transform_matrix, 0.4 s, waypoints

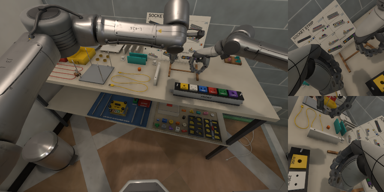R 670 -304 960, 1 0 -100, 71 70 1, 17, tips 16 32 134, 25 64 135, 6 67 135, -11 46 60. L 655 -160 1045, 1 0 -100, -96 27 -1, 18, tips 16 -32 134, 26 -66 135, 7 -67 136, -11 -46 61. Base. Camera 135 -5 1368, 66 -2 -75, -3 -100 0
right matrix: -0.701 0.713 0.015 0.670 0.713 0.701 -0.002 -0.304 -0.012 0.009 -1.000 0.960; gripper: 0.017; thumb: 0.016 0.032 0.134; index: 0.025 0.064 0.135; middle: 0.006 0.067 0.135; ring: -0.011 0.046 0.060
left matrix: -0.273 -0.962 0.010 0.655 -0.962 0.273 0.002 -0.160 -0.005 -0.010 -1.000 1.045; gripper: 0.018; thumb: 0.016 -0.032 0.134; index: 0.026 -0.066 0.135; middle: 0.007 -0.067 0.136; ring: -0.011 -0.046 0.061
base: 0.000 0.000 0.000

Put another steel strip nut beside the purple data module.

right matrix: -0.462 0.887 0.014 0.628 0.887 0.462 -0.004 -0.369 -0.010 0.010 -1.000 0.960; gripper: 0.002; thumb: 0.014 0.042 0.131; index: 0.025 0.060 0.134; middle: 0.006 0.061 0.132; ring: -0.011 0.046 0.061
left matrix: 0.022 -1.000 0.023 0.632 -1.000 -0.021 0.015 -0.184 -0.015 -0.023 -1.000 0.995; gripper: 0.003; thumb: 0.019 -0.044 0.131; index: 0.025 -0.063 0.134; middle: 0.006 -0.059 0.132; ring: -0.012 -0.047 0.060
